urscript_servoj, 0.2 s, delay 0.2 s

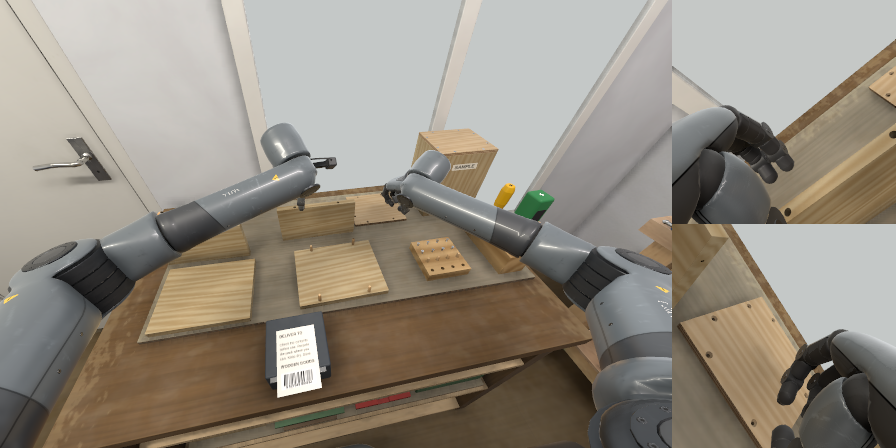R joints 47 58 -50 90 48 -57 22, 701 -282 87, 6 -20 -98, 95 31 -1, 7, tips 17 29 108, 25 63 109, 6 44 75, -13 40 66. L joints 69 33 -60 88 41 -82 67, 680 10 171, 0 0 -100, -100 -2 0, 50, tips 17 -14 124, 27 -80 124, 6 -80 124, -16 -81 121. Torso joints 634. Base. Head -8 43. Camera 133 -12 575, 73 -10 -68, -14 -99 0
servoj([0.8280, 1.0101, -0.8669, 1.5766, 0.8371, -1.0024, 0.3897]) # right
rq_move(236) # right
set_thumb([0.017, 0.029, 0.108]) # right
set_index([0.025, 0.063, 0.109]) # right
set_middle([0.006, 0.044, 0.075]) # right
set_ring([-0.013, 0.040, 0.066]) # right
servoj([1.2044, 0.5684, -1.0472, 1.5408, 0.7212, -1.4226, 1.1662]) # left
rq_move(123) # left
set_thumb([0.017, -0.014, 0.124]) # left
set_index([0.027, -0.080, 0.124]) # left
set_middle([0.006, -0.080, 0.124]) # left
set_ring([-0.016, -0.081, 0.121]) # left
set_torso([0.634])
set_base([0.000, 0.000, 0.0000])
set_head([-0.1367, 0.7486])

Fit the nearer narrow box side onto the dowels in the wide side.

servoj([0.9114, 0.9018, -0.8961, 1.3642, 0.7308, -1.0267, 0.4770]) # right
rq_move(235) # right
set_thumb([0.017, 0.029, 0.107]) # right
set_index([0.026, 0.063, 0.109]) # right
set_middle([0.006, 0.044, 0.074]) # right
servoj([1.2331, 0.4936, -1.0621, 1.4616, 0.7103, -1.4145, 1.1844]) # left
set_index([0.026, -0.079, 0.124]) # left
set_middle([0.006, -0.080, 0.125]) # left
set_ring([-0.016, -0.080, 0.121]) # left
set_base([0.000, 0.000, -0.0001])
